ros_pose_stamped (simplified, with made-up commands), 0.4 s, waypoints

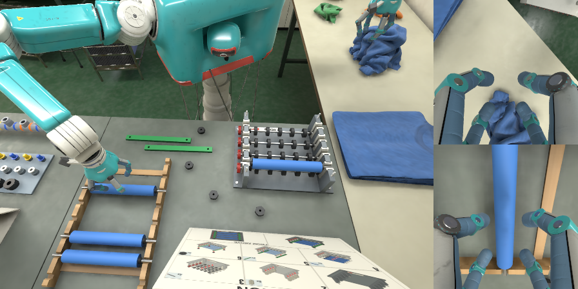R 341 -500 846, 1 0 -100, -25 97 0, 52, tips 0 -33 123, 33 0 123, 0 33 123, -33 0 123. L 304 441 1001, 1 0 -100, -54 -84 0, 42, tips 0 27 123, 27 0 123, 0 -28 123, -27 0 123. Base. Camera 721 -347 1417, -51 24 -83, 46 89 -3
right_pose: {position: {x: 0.3406, y: -0.4997, z: 0.8462}, orientation: {x: -0.126, y: 0.992, z: -0.002, w: 0.003}}
right_gripper: {position: 0.0520}
right_thumb: {thumb_x: 0.0000, thumb_y: -0.0326, thumb_z: 0.1226}
right_index: {index_x: 0.0330, index_y: 0.0000, index_z: 0.1233}
right_middle: {middle_x: 0.0000, middle_y: 0.0328, middle_z: 0.1228}
right_ring: {ring_x: -0.0327, ring_y: 0.0000, ring_z: 0.1230}
left_pose: {position: {x: 0.3043, y: 0.4406, z: 1.0006}, orientation: {x: -0.959, y: 0.283, z: -0.005, w: 0.001}}
left_gripper: {position: 0.0416}
left_thumb: {thumb_x: 0.0000, thumb_y: 0.0274, thumb_z: 0.1228}
left_index: {index_x: 0.0268, index_y: 0.0000, index_z: 0.1229}
left_middle: {middle_x: 0.0000, middle_y: -0.0276, middle_z: 0.1225}
left_ring: {ring_x: -0.0270, ring_y: 0.0000, ring_z: 0.1228}
base: {forward: 0.0000, left: 0.0000, turn_left: 0.000}

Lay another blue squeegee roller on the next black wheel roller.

right_pose: {position: {x: 0.3431, y: -0.5000, z: 0.7966}, orientation: {x: -0.126, y: 0.992, z: -0.002, w: 0.003}}
right_thumb: {thumb_x: 0.0000, thumb_y: -0.0320, thumb_z: 0.1226}
right_index: {index_x: 0.0332, index_y: 0.0000, index_z: 0.1233}
right_middle: {middle_x: 0.0000, middle_y: 0.0322, middle_z: 0.1228}
right_ring: {ring_x: -0.0329, ring_y: 0.0000, ring_z: 0.1230}
left_pose: {position: {x: 0.3042, y: 0.4406, z: 1.0006}, orientation: {x: -0.959, y: 0.283, z: -0.005, w: 0.001}}
left_index: {index_x: 0.0271, index_y: 0.0000, index_z: 0.1230}
left_middle: {middle_x: 0.0000, middle_y: -0.0274, middle_z: 0.1223}
left_ring: {ring_x: -0.0271, ring_y: 0.0000, ring_z: 0.1228}
base: {forward: -0.0001, left: 0.0000, turn_left: 0.000}
